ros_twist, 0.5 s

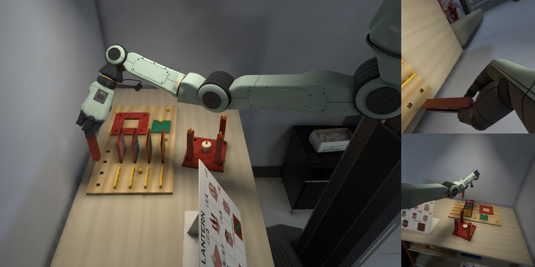R 775 -373 225, 49 -12 -86, 29 96 4, 9, tips 19 35 148, 21 71 150, 8 54 75, -14 51 67. Base. Camera 648 402 846, -24 -71 -66, -96 29 3

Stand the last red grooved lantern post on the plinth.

twist: {linear: {x: 0.001, y: -0.001, z: 0.098}, angular: {x: 0.00, y: 0.00, z: 0.00}}
gripper: {position: 0.000}
thumb: {thumb_x: 0.000, thumb_y: 0.000, thumb_z: 0.000}
index: {index_x: 0.000, index_y: 0.000, index_z: 0.000}
middle: {middle_x: 0.000, middle_y: 0.000, middle_z: 0.000}
ring: {ring_x: 0.000, ring_y: 0.000, ring_z: 0.000}
cmd_vel: {linear: {x: 0.000, y: 0.000}, angular: {z: 0.000}}
